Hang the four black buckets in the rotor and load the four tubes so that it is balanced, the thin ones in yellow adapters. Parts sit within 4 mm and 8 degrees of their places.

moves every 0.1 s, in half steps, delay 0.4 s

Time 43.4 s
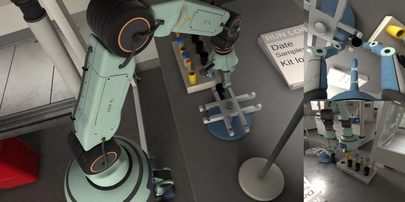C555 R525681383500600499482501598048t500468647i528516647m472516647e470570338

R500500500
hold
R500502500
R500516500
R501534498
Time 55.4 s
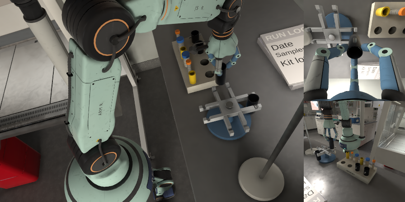C555 R525662377500600501534499594033t500476647i522513646m480511646e462563331

R518508403498502499500
R517510415
R512514435
R509516460
R504510482
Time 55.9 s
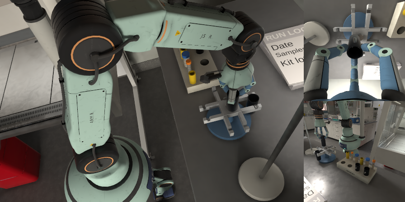C555 R530664350500600501535499594033t500476647i522513646m480511646e459560321

Ri489492495m510496496
hold
hold
R500506500499498502500
R502514501500498504500
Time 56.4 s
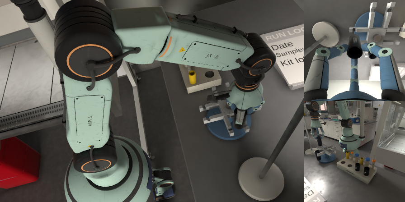C555 R533667337500600500535500594033t500476647i522513646m480511646e460560317

R502520501
R500522500
R498532499
R500542500
R502552501
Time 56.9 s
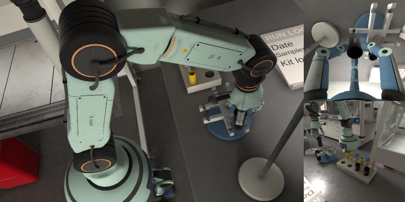C555 R533669337498600500534500594033t500476647i523513646m481512646e461561318

R500558500
R500548500
R500532500m509494496
R498524499
R498520499
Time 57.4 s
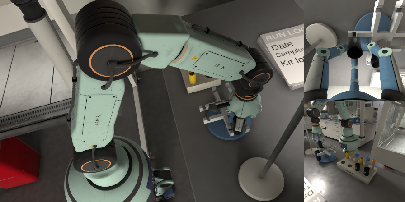C555 R533681337498600500534501594033t500476647i523513646m481512646e467564319

hold
R500502500
hold
hold
Rt500507497i491494496m507496497
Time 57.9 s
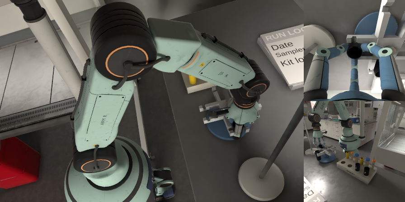C555 R533689337498600500534500594033t500476647i523513646m480511646e472567320

R500494500t500502499i497498499m502499499
R500480500t500499500i501501500m499501500
R501462503t500497500i503502500m497502500
R498444514t500495500i504502500m496502500
R492438532t500494500i505502500m494503500
R488454560i502501500
R485478586
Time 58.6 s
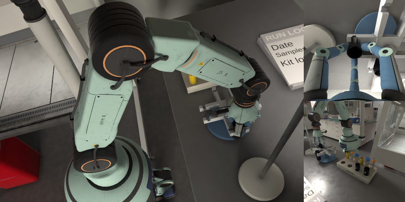C555 R533685337499600500534500594037t500474647i524514647m479513646e470565320

R484496598
R482506602
R480508603
R480510603
R481508604
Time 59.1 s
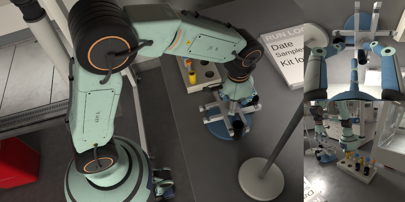C555 R530675352499600500534501594048t500468647i528516647m473515646e465563322

R482508602
R481510604
R481510604501498498500
R481508604
R480508603
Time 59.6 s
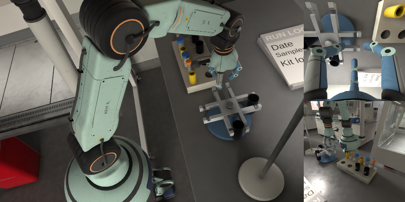C555 R524677381499600499534501594048t500468647i528516647m473516646e467567334

R480508601
R480508601
R481508604
R482510602503500499500
R480510601
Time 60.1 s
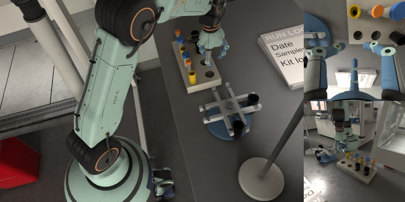C555 R518679412499600499534501594048t500468647i528516647m473516646e470577353

R482508593
R487506573
R491504549
R496502523
hold
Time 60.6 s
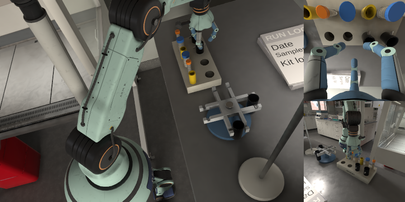C555 R512681440500600499534501594048t500468647i528516647m473516646e470591370

hold
R500500500
hold
hold
R500516500
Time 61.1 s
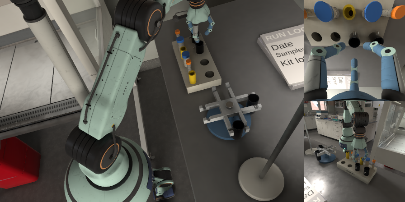C555 R511682447500600500534500594048t500468647i528516647m473516646e470596374

R500534500
R500548500
R498550499
R498542499
R500528500
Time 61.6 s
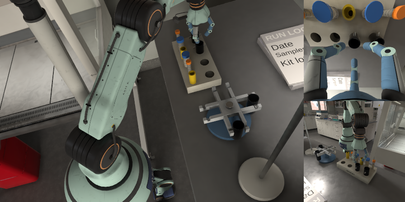C555 R511686447500600500534500594048t500468647i528516647m473516646e471597375

R501514498
hold
R500500500
hold
hold
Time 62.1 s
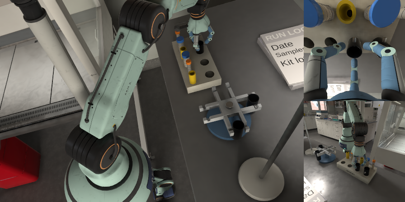C555 R511695447500600500534500594048t500468647i528516647m473516646e472600376

hold
hold
hold
hold
hold
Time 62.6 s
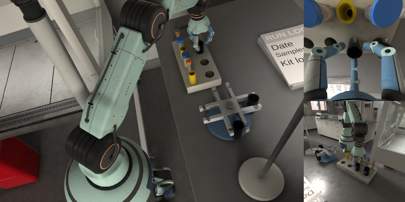C555 R511695447500600500534500594048t500468647i528516647m473516646e472600376

hold
hold
Rt500505500i496498500m504498500
hold
Rt500505500i496498500m504498500
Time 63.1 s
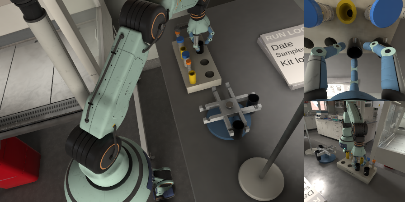C555 R511695447500600500534500594048t500468647i528516647m473516646e472600376

Rt500505500i496498500m504498500
Rt500505500i496498500m504498500
Rt500501500i500499500m504498500
Rt500502499i498498499m501499499
Rt500506498i494496498m505497498
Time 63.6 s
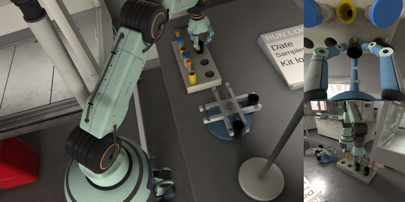C555 R511695447500600500534500594038t500473647i524514647m477514646e472600376

Rt500509497i489494496m509495496
Rt500510496i488493495m511494495
R500498500
R500482500
R500462500i489492495
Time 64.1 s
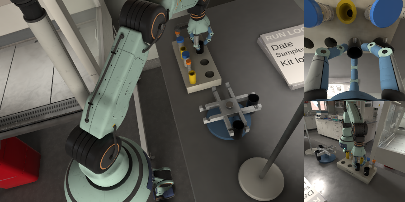C555 R511695447500600500534500594034t500475647i522513647m479512646e472600376

R500436500
R501416498
R503404488
R504406476
R508424458
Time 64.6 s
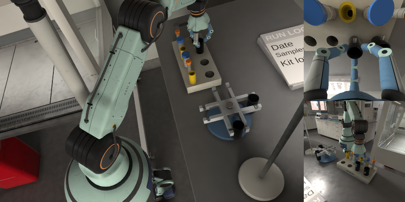C555 R511690446500600500534500594033t500476646i522513647m479512646e471598375

R512446440
R517472420
R518492407
R518502403
R521502402498502499500
